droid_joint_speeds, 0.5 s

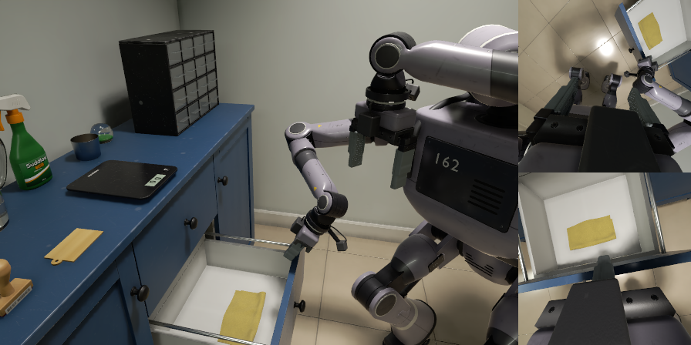R joints 75 48 -101 120 44 -92 125, 420 -270 558, 36 -35 -86, -74 -68 -3, 0. L joints 134 -3 -104 64 -44 97 -116, 402 -32 919, 0 0 -100, 0 -100 0, 94. Torso joints 92. Camera 885 365 1210, -45 -77 -45, -86 51 -2

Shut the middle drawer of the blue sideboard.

[-0.04, -0.09, 0.02, 0.13, 0.04, -0.12, 0.13, 1.00, 0.00, 0.00, 0.00, 0.00, 0.00, 0.00, 0.00, 0.00, 0.000]
